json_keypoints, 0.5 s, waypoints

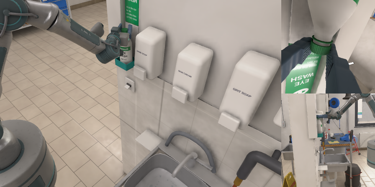R -2 695 1522, -55 83 0, -83 -55 0, 32. Camera 748 12 1950, -51 57 -64, 73 68 2
{"arm": {"points": [64.2, 595.2, 1521.6, 19.4, 709.5, 1522.0, -24.0, 680.6, 1521.9]}}

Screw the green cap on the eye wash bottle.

{"arm": {"points": [64.0, 591.2, 1512.4, 15.4, 703.0, 1513.0, -20.2, 679.3, 1513.1]}}
